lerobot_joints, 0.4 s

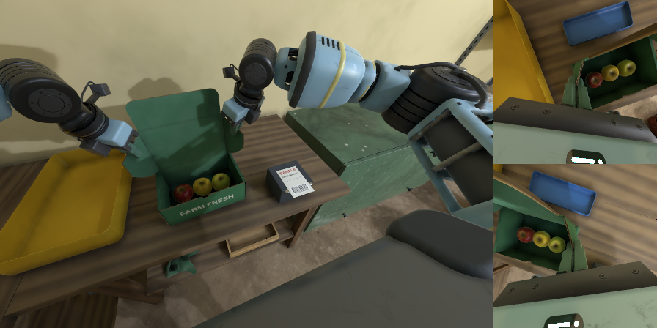R joints 126 36 -89 95 85 -76 29, 605 -141 216, 35 18 -92, 51 -86 3, 2. L joints 148 31 -120 95 102 -56 28, 600 139 212, 35 -16 -92, -51 -86 -4, 2. Torso joints 398. Base. Head -20 46. Camera 193 -28 504, 65 -24 -72, -34 -94 0
{"right_j1.pos": 125.9, "right_j2.pos": 36.2, "right_j3.pos": -88.6, "right_j4.pos": 94.6, "right_j5.pos": 85.0, "right_j6.pos": -76.1, "right_j7.pos": 28.6, "right_grip.pos": 2, "left_j1.pos": 147.8, "left_j2.pos": 31.1, "left_j3.pos": -120.0, "left_j4.pos": 95.5, "left_j5.pos": 102.2, "left_j6.pos": -56.5, "left_j7.pos": 28.1, "left_grip.pos": 2, "t1.pos": 398.2, "forward.pos": 0.0, "left.pos": 0.0, "turn_left.pos": 0.0, "pan.pos": -20.2, "tilt.pos": 45.8}

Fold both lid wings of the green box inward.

{"right_j1.pos": 127.2, "right_j2.pos": 34.3, "right_j3.pos": -90.6, "right_j4.pos": 100.7, "right_j5.pos": 76.8, "right_j6.pos": -78.7, "right_j7.pos": 54.7, "right_grip.pos": 3, "left_j1.pos": 148.0, "left_j2.pos": 29.3, "left_j3.pos": -118.9, "left_j4.pos": 102.0, "left_j5.pos": 89.3, "left_j6.pos": -59.7, "left_j7.pos": 58.6, "left_grip.pos": 3, "t1.pos": 397.7, "forward.pos": 0.2, "left.pos": -0.2, "turn_left.pos": 0.0, "pan.pos": -20.2, "tilt.pos": 45.8}
